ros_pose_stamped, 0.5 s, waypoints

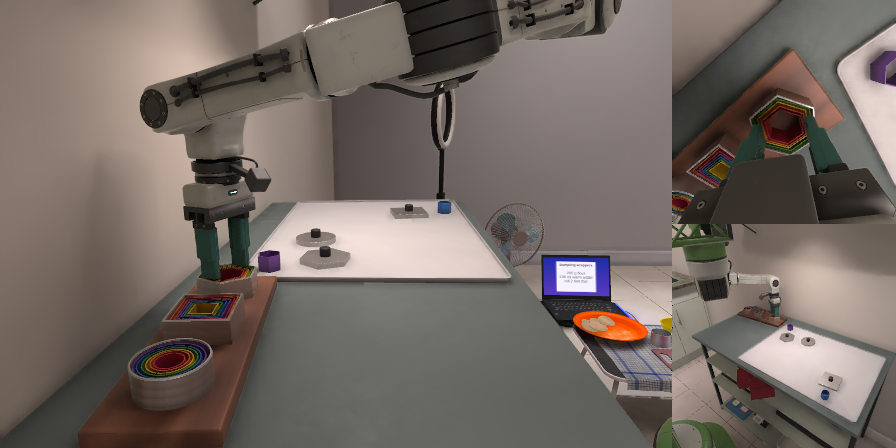R 801 236 67, 0 0 -100, -23 -97 0, 52. Base. Camera 446 818 289, 29 -92 -25, -96 -29 -3
pose: {position: {x: 0.8006, y: 0.2362, z: 0.0672}, orientation: {x: 0.993, y: -0.114, z: 0.000, w: 0.000}}
gripper: {position: 0.0520}
base: {forward: 0.0000, left: 0.0000, turn_left: 0.000}

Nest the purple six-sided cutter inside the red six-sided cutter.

pose: {position: {x: 0.8013, y: 0.2218, z: 0.0918}, orientation: {x: 0.994, y: -0.112, z: 0.000, w: 0.000}}
gripper: {position: 0.0519}
base: {forward: 0.0000, left: -0.0001, turn_left: 0.000}
